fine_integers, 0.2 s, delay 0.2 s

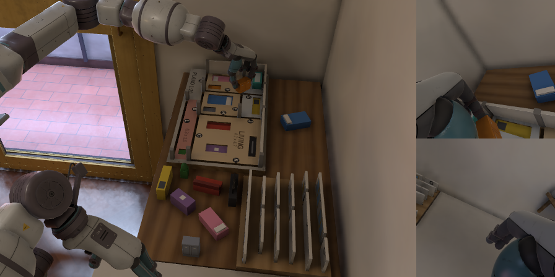R 651 -74 250, 0 0 -100, 100 -5 0, 119, tips 21 -14 152, 30 130 154, 6 130 155. L 660 791 128, 6 0 -100, -58 -81 -3, 27, tips 22 -25 153, 22 -90 155, 9 -56 79. Base. Camera 947 -425 1042, -23 68 -70, 95 33 0
65112,-7415,24984,22741,21585,-5,11900,2129,-1355,15192,2994,12956,15361,574,13024,15452,65965,79124,12756,-29790,9522,-861,2697,2165,-2542,15289,2204,-8975,15459,886,-5583,7864,0,0,0

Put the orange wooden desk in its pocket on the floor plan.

65125,-7422,24978,22735,21576,-14,11900,2125,-1353,15192,2996,12954,15362,572,13023,15453,60429,82727,12406,-28147,14001,-1344,1186,2365,-4340,14990,2493,-7122,15057,888,-5511,7928,-11,12,-2
